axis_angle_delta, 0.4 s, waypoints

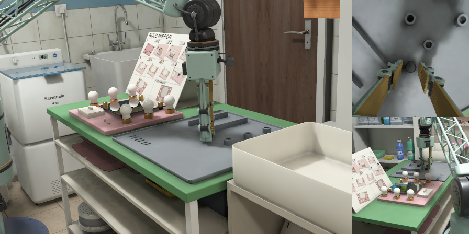R 551 -899 33, 0 0 -100, -70 -71 0, 44. Base. Camera -161 -1902 430, 50 82 -27, 84 -53 -7

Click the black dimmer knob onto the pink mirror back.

position: 0.0 0.0 -0.1; rotation: -0.83 -0.55 0.00 0.2; gripper: 1.8
base: 0.0 0.0 0.0
